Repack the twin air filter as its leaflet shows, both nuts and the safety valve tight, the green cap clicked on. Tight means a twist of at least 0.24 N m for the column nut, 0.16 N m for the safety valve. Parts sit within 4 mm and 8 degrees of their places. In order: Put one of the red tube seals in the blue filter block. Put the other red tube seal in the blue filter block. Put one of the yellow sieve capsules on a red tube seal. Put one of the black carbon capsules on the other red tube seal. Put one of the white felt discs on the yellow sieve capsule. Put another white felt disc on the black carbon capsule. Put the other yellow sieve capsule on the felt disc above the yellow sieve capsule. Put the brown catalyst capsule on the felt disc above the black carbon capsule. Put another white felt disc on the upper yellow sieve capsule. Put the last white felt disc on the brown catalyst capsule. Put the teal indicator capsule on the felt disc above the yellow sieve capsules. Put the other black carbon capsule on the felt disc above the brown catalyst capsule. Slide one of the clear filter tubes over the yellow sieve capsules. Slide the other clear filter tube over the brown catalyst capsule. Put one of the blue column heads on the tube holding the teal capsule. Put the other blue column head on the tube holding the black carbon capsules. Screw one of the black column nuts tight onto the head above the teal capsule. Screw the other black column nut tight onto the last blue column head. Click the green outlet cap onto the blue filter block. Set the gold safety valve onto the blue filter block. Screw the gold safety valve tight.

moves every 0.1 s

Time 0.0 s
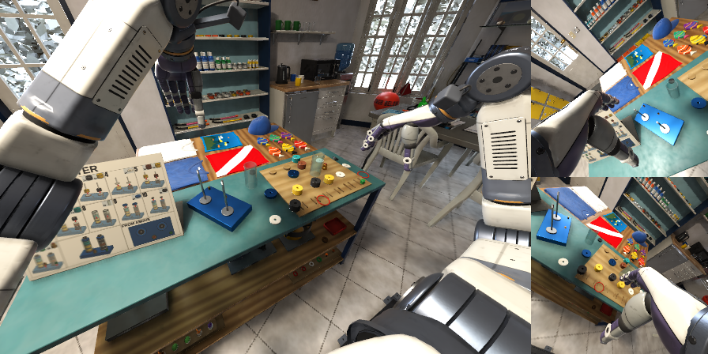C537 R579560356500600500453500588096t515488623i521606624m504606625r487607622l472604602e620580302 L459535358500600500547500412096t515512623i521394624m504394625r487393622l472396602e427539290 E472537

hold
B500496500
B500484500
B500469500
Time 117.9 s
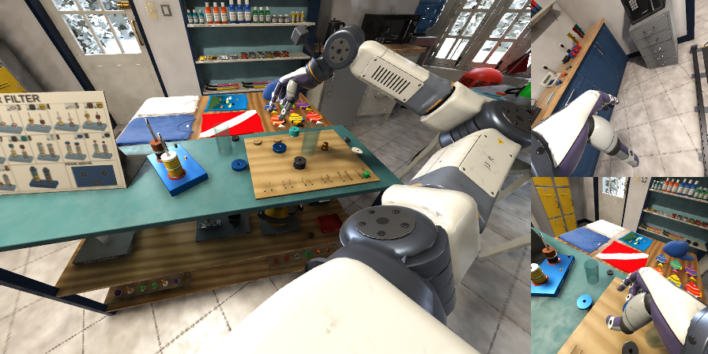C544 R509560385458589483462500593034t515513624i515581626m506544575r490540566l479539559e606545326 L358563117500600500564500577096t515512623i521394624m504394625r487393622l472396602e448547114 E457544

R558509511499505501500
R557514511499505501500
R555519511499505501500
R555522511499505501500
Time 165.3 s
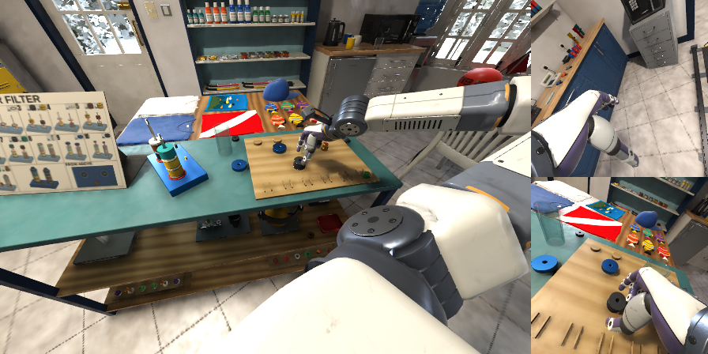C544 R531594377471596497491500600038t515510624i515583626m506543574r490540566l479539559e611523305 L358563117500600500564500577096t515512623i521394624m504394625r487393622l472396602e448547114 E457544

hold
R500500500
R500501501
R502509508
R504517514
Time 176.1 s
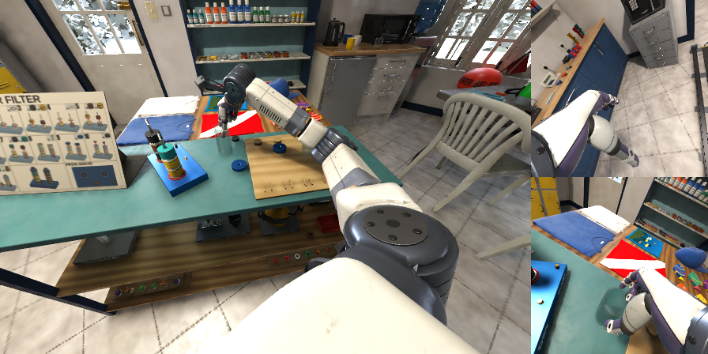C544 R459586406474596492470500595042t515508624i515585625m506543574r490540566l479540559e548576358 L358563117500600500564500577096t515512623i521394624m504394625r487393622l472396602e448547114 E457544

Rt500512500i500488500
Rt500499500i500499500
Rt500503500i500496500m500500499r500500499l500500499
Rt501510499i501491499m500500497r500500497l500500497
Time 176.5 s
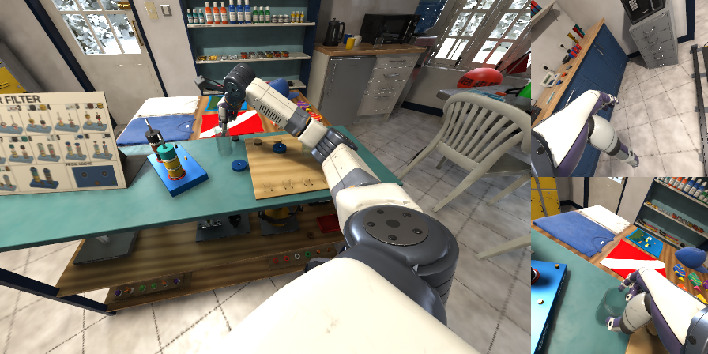C544 R459586406474596492470500595036t515511625i515580626m506543574r490540566l479540559e548576358 L358563117500600500564500577096t515512623i521394624m504394625r487393622l472396602e448547114 E457544

Rt501514499i501487499
Rm500500497r500500497l501500498
Rt501516498i502485498m500500497r500500497l501501498
Rm500500497r500500497l501501498
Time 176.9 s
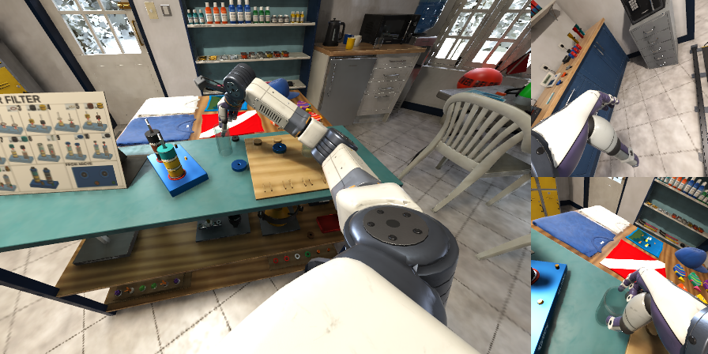C544 R459586406474596492470500595034t515512624i515580626m506544569r490540562l479540555e548576358 L358563117500600500564500577096t515512623i521394624m504394625r487393622l472396602e448547114 E457544

R500498500i501485498m500500497r500500497l500500498
R499489499m500500497r500500497l500500498
R497478496501499500500
R492466491501495500500m500500497r500501497l500501498
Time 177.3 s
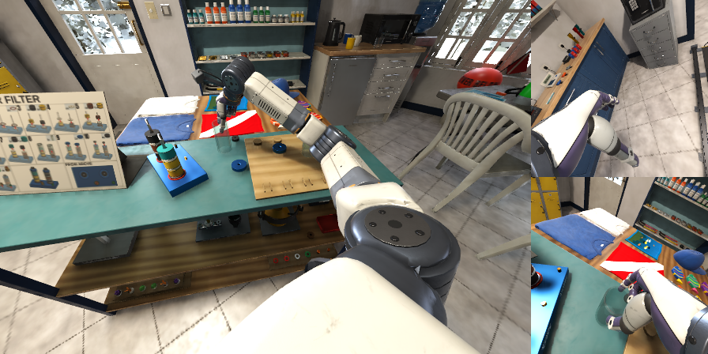C544 R458582406474596492470500595034t515512624i515580625m506544566r490540559l479540553e547574358 L358563117500600500564500577096t515512623i521394624m504394625r487393622l472396602e448547114 E457544

R488459485500490500500
R484455481500487499500
R481455477500486499500m500501498r499501499l500501499
R479456476500486500500
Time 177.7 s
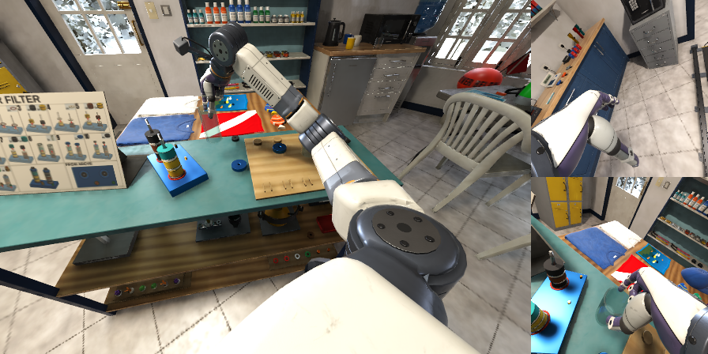C544 R452564398476596488455500589034t515512624i515580625m506544564r490541557l478542551e538567360 L358563117500600500564500577096t515512623i521394624m504394625r487393622l472396602e448547114 E457544

R479456475500486500500
R479457475500487500500r500502499
R479457474500488500500e475472498 Le500500500
R478458473500487500500
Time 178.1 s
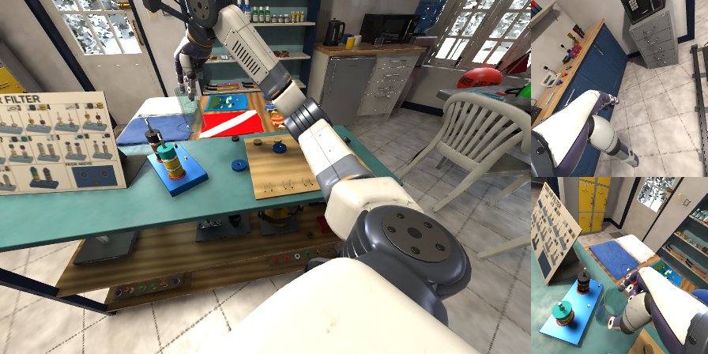C544 R442544386479596483437500578035t515512624i515580625m506545563r490543556l478542551e527557360 L358563117500600500564500577096t515512623i521394624m504394625r487393622l472396602e448547114 E457544

R478462473500486500500
R478473475500484501500
R479485476500483501500
R477497472500488500500
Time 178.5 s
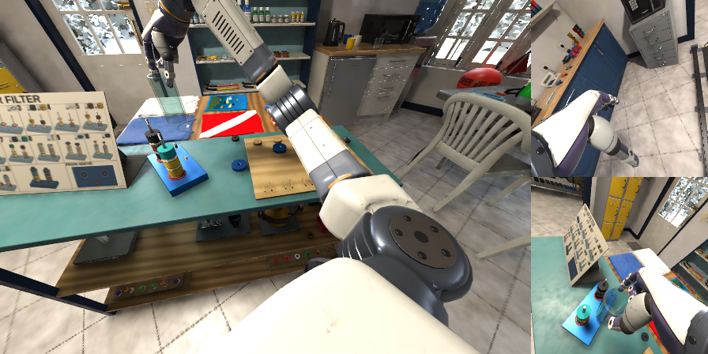C544 R434535376483596479421499562035t515512624i515580625m506545563r490543556l478542551e517549358 L358563117500600500564500577096t515512623i521394624m504394625r487393622l472396602e448547114 E457544

R474503468500495500500
R476505470
R482504478
R491502490
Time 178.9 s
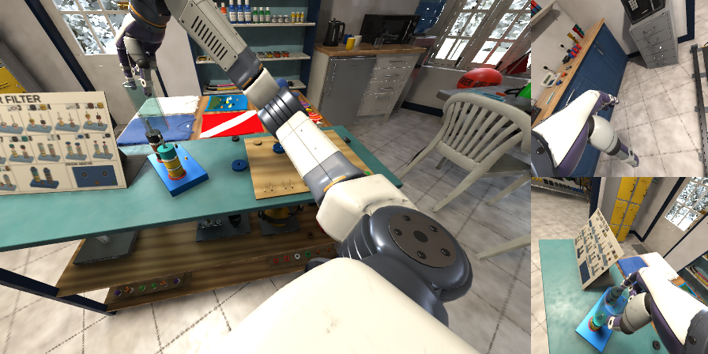C544 R425537365484596479420499560035t515512624i515580625m506545563r490543556l478542551e511550356 L359563117501600500564500577096t515512623i521394624m504394625r487393622l472396602e448547114 E457544

hold
hold
hold
hold
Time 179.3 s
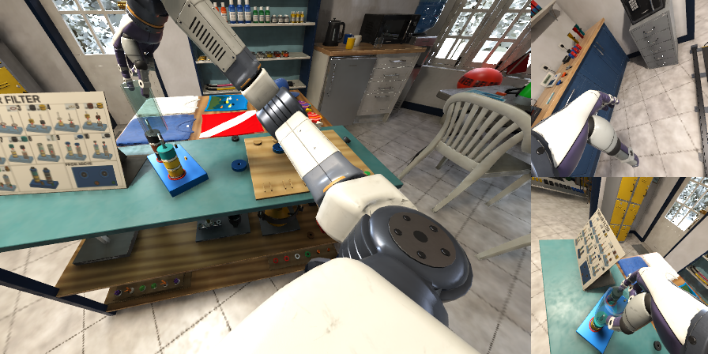C544 R425537365483596479420499560035t515512624i515580625m506545563r490543556l478542551e510550355 L358563117500600500564500577096t515512623i521394624m504394625r487393622l472396602e448547114 E457544

R501510498
R501521498499500500500
R501526499
R501524500
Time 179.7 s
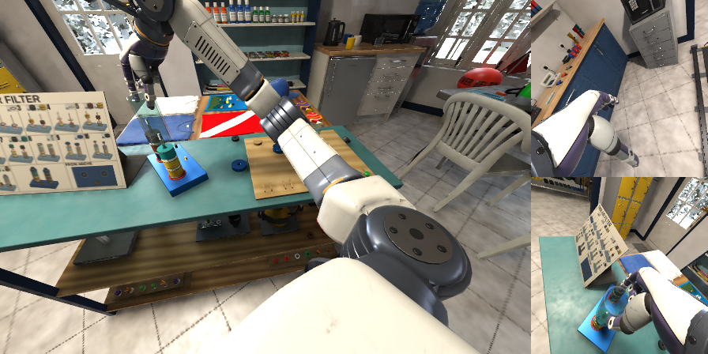C544 R425545364483596478420500560035t515512624i515580625m506545563r490543556l478542551e512555356 L358563117500600500564500577096t515512623i521394624m504394625r487393622l472396602e448547114 E457544

R500521499
R500519499
R500523500e510514502
R500528500
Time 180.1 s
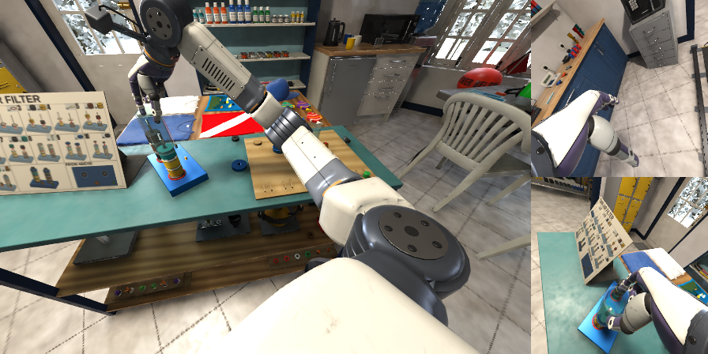C544 R425552364483596478420500560035t515512624i515580625m506545563r490543556l478542551e515561357 L359563117500600500564500577096t515512623i521394624m504394625r487393622l472396602e448547114 E457544

R501532501
R500532500
R500532500
R500531500
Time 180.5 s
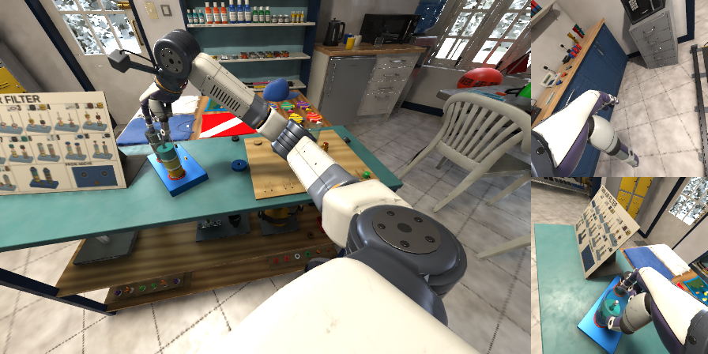C544 R425566364483596478420500560035t515512624i515580625m506545563r490543556l478542551e519569357 L359563117500600500564500577096t515512623i521394624m504394625r487393622l472396602e448547114 E457544

R500526500
R500522499
R500516499t500515498
R500512500
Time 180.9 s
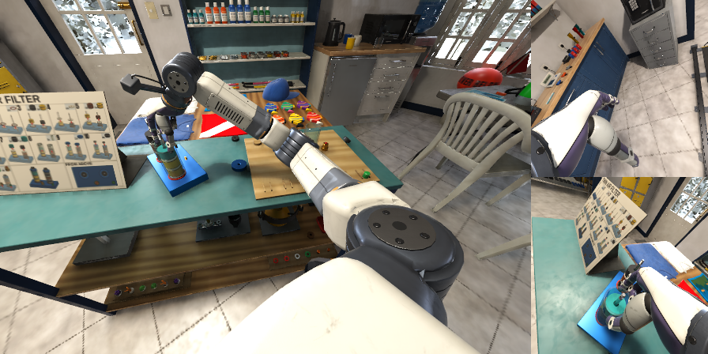C544 R425576364483596478420500560035t515512624i515580625m506545563r490543556l478542551e522575357 L358563117500600500564500577096t515512623i521394624m504394625r487393622l472396602e448547114 E457544

hold
R500502500
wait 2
Rt501508499i501492499
Rt501500500i500499500
Rt500498500i500502500
Rt500496500i500504500
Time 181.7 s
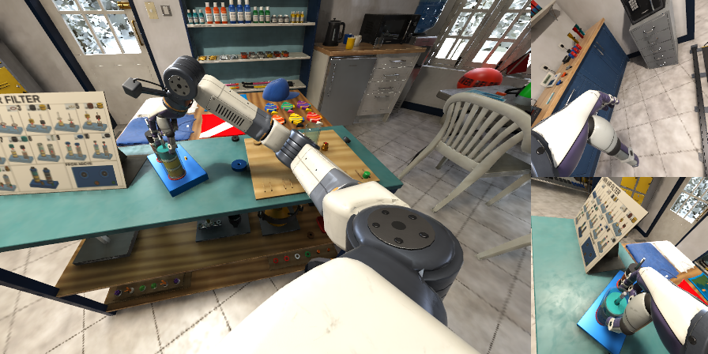C544 R425577364483596478420500560037t514510624i515581625m506545563r490543556l478542551e522576357 L358563117500600500564500577096t515512623i521394624m504394625r487393622l472396602e448547114 E457544

Rt500493500i500508500m500499503r500499502l500499501
Ri500507500m500499506r500496504l501498505
Rt501497500i500504500m500500507r500499505l500499503
Rm500500506r500499503l500499505
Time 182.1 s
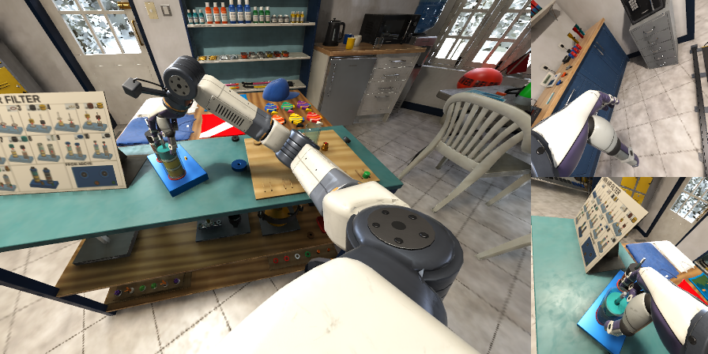C544 R425577364483596478420500560047t515504624i515589625m506544569r490541560l478541555e522576357 L358563117500600500564500577096t515512623i521394624m504394625r487393622l472396602e448547114 E457544

R500495500m500500505r500501504l500499504
R501487500m500500504
R505481502r500500503l501499502
R513481504r500500502
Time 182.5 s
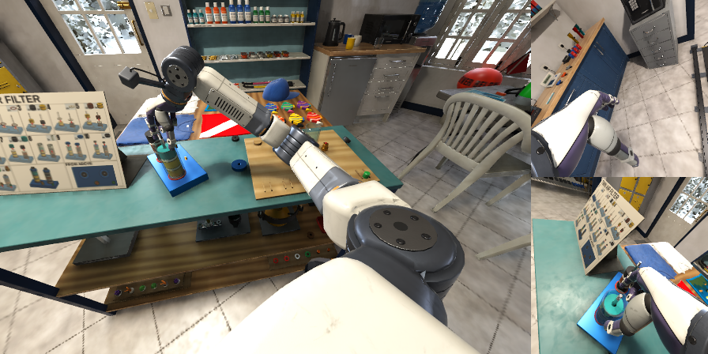C544 R426571365483596478420500560047t515504624i515589625m506544574r490541564l479539559e521574357 L359563117500600500564500577096t515512623i521394624m504394625r487393622l472396602e448547114 E457544

R526485508500502501500
R541492511500503501500r500499501l500500501
R551498514499504500500r500499501
R555500515499504500500e552502501
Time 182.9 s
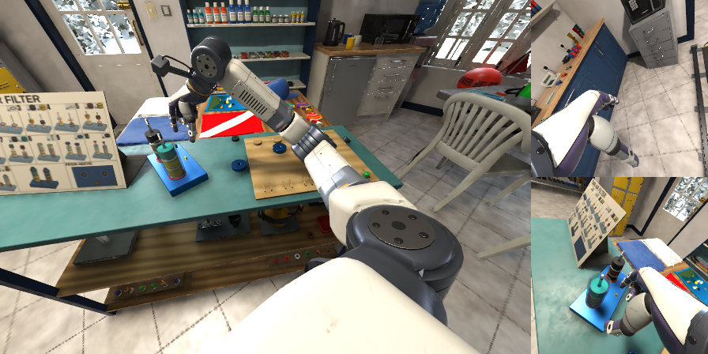C544 R443568369481596479423499564047t515504624i515589626m506544574r490540566l478539560e533574359 L358563117500600500564500577096t515512623i521394624m504394625r487393622l472396602e448547114 E457544

R555500515499504500500
R554499515499504501500
R554499515499503501500
R554500515499503500500
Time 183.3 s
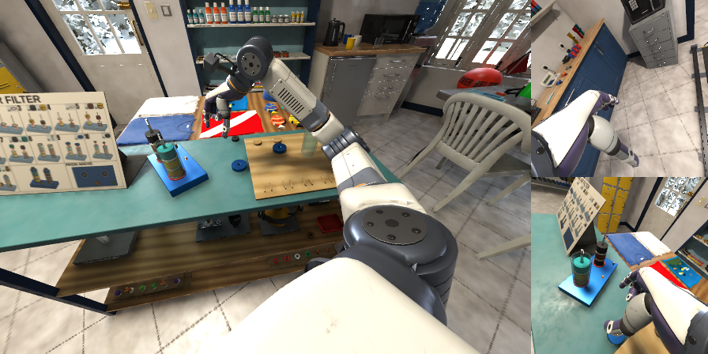C544 R465568376479595479427499568047t515504624i515589625m506544574r490540566l478539560e555574357 L358563117500600500564500577096t515512623i521394624m504394625r487393622l472396602e448547114 E457544

R554500515499504500500
R554500515499504500500
R554499515499504500500
R554500515499504500500
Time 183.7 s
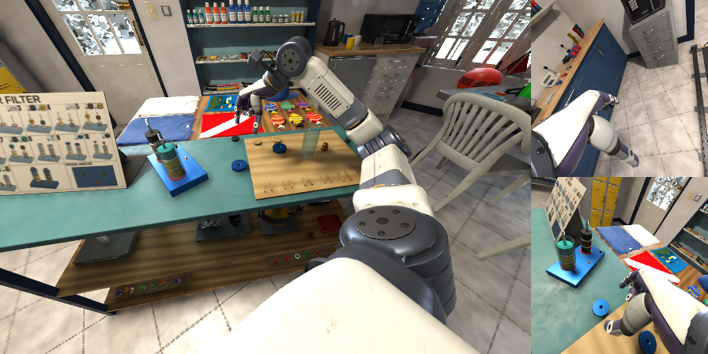C544 R488568382477595479431499572047t515504624i515589626m506544574r490540566l478539560e577570350 L358563117500600500564500577096t515512623i521394624m504394625r487393622l472396602e448547114 E457544

R555500515499504500500
R554500514499503501500
R554499515499503501500e550436456
R553498515499503500500
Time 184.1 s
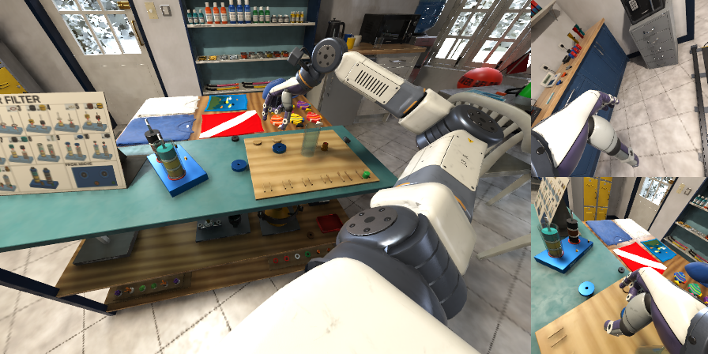C544 R507568387476595479433500575047t515504624i515589626m506544574r490540566l478539560e598551335 L358563117500600500564500577096t515512623i521394624m504394625r487393622l472396602e448547114 E457544

R555499516499504501500
R555502516499504501500
R555504515500504501500
R553506514500504500500
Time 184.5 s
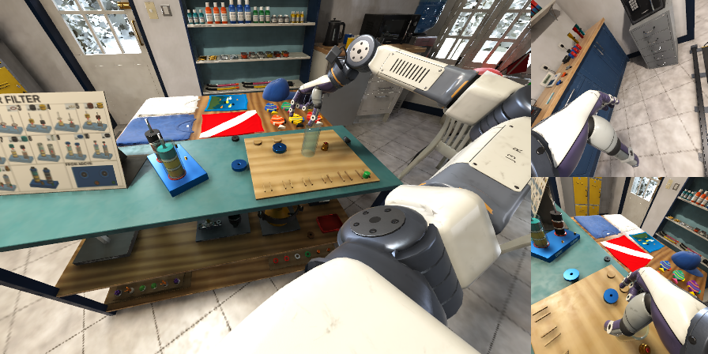C544 R532569394473594480438499579047t515504624i515589626m506544574r490540566l478539560e607537321 L358563117500600500564500577096t515512623i521394624m504394625r487393622l472396602e448547114 E457544

R547508513499504500500
R537510510499504500500
R524508506499503500500
R511504503
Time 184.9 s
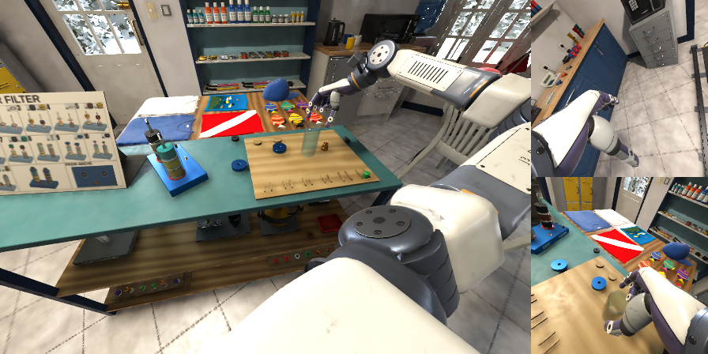C544 R545572398472594480442500581047t515504624i515589626m506544574r490540566l478539560e610536316 L358563117500600500564500577096t515512623i521394624m504394625r487393622l472396602e448547114 E457544

hold
hold
hold
R496509507
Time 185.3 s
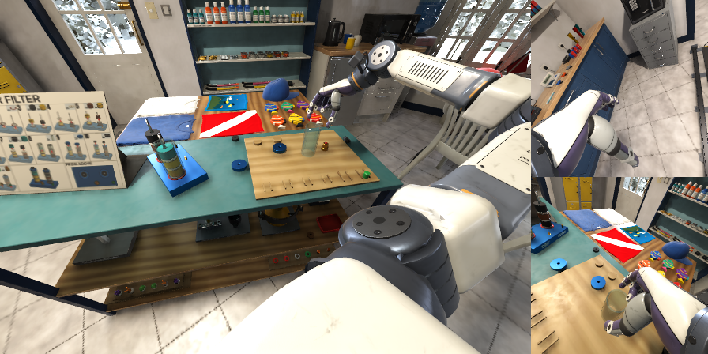C544 R546572398472594480442500582047t515504624i515589626m506544574r490540566l478539560e610536316 L359563117500600500564500577096t515512623i521394624m504394625r487393622l472396602e448547114 E457544

R494518514
R494522514
R497519509
R499516503
